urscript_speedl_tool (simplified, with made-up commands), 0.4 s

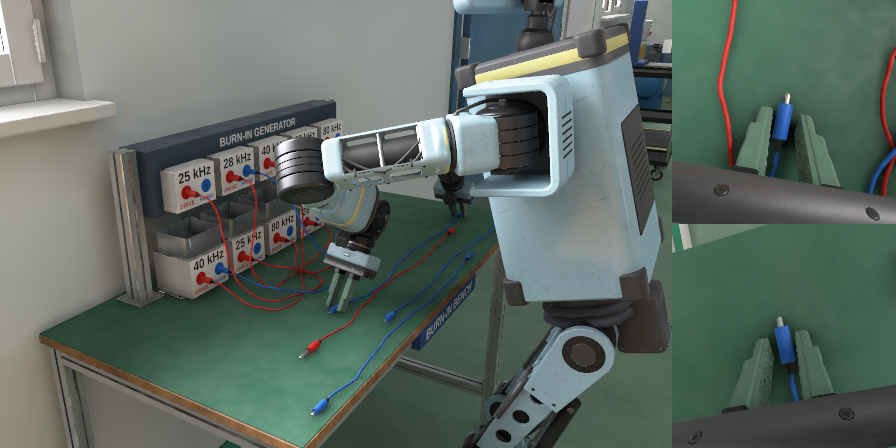R 371 608 1728, 28 86 42, 84 0 -55, 22. L 0 608 1145, -33 87 -37, -75 0 67, 22. Base. Camera 624, 0 35 94, 100 0 0

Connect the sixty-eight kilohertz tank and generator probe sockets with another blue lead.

right: speedl(in_tool([0.001, 0.000, -0.002, 0.00, -0.01, 0.00]), a=5)
right: rq_move(255)
left: speedl(in_tool([0.000, 0.001, 0.002, 0.01, -0.01, 0.00]), a=5)
left: rq_move(255)
set_base([0.000, 0.000, 0.000])
